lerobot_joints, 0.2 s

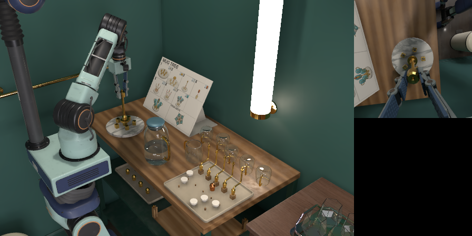R joints -23 45 34 83 -27 60 145, 433 402 1002, -1 0 -100, -99 -13 1, 28. Torso joints 425. Base. Camera -392 -1197 1894, 51 70 -51, 80 -59 -2
{"j1.pos": -23.0, "j2.pos": 45.3, "j3.pos": 33.8, "j4.pos": 83.2, "j5.pos": -26.5, "j6.pos": 59.8, "j7.pos": 144.9, "grip.pos": 20, "t1.pos": 424.5, "forward.pos": 0.0, "left.pos": 0.0, "turn_left.pos": 0.0}

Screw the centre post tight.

{"j1.pos": -25.7, "j2.pos": 44.6, "j3.pos": 29.6, "j4.pos": 83.0, "j5.pos": -23.4, "j6.pos": 59.1, "j7.pos": 158.4, "grip.pos": 14, "t1.pos": 424.3, "forward.pos": 0.0, "left.pos": 0.0, "turn_left.pos": 0.0}
